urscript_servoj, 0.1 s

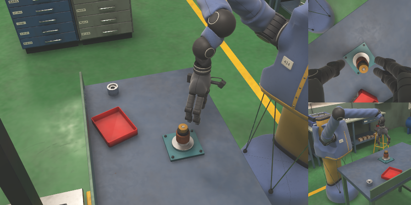R joints 135 18 -115 99 -71 37 139, 745 -1 1048, 8 4 -100, 86 50 9, 72, tips 0 -48 177, 15 46 178, -15 46 178. Torso joints 466. Base. Camera 1359 667 1886, -40 -64 -66, -82 57 -5
servoj([2.3586, 0.3163, -2.0066, 1.7226, -1.2372, 0.6385, 2.4189])
rq_move(135)
set_thumb([0.000, -0.048, 0.177])
set_index([0.015, 0.046, 0.178])
set_middle([-0.015, 0.046, 0.178])
set_torso([0.466])
set_base([0.000, 0.000, 0.0000])

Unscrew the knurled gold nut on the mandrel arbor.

servoj([2.3661, 0.2878, -2.0744, 1.6622, -1.2446, 0.6988, 2.5913])
rq_move(134)
set_index([0.015, 0.047, 0.178])
set_middle([-0.015, 0.047, 0.178])
set_torso([0.467])
set_base([0.000, 0.000, -0.0001])
